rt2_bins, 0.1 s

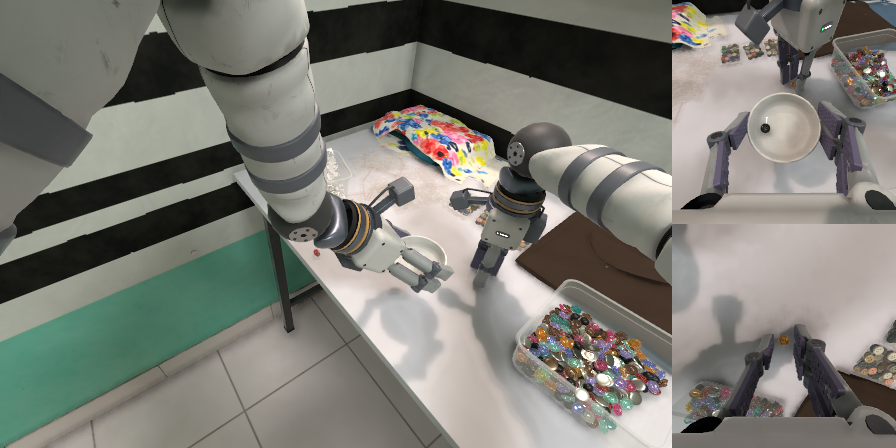R 565 -89 22, 0 0 -100, 98 -19 0, 26. L 495 23 91, 52 -56 -65, -74 -68 0, 82. Camera 131 28 466, 70 24 -67, 33 -94 0

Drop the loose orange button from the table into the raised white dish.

0 128 128 127 128 128 128 201 128 128 128 128 128 128 87
